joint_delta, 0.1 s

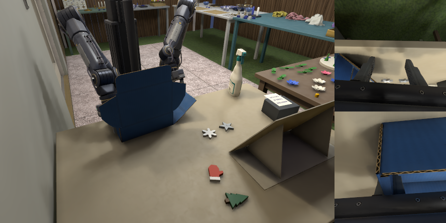R joints 21 2 10 124 -37 26 19, 421 -316 648, 46 -6 -89, 10 100 -2, 8. L joints -32 8 15 137 -71 39 86, 349 57 669, 60 -9 -80, 21 98 4, 61. Torso joints 167. Base. Camera 1108 -508 1186, -70 45 -55, 56 83 -2

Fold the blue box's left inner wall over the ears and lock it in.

R498503493516434474560492 L511556461503325485684500 B500500500
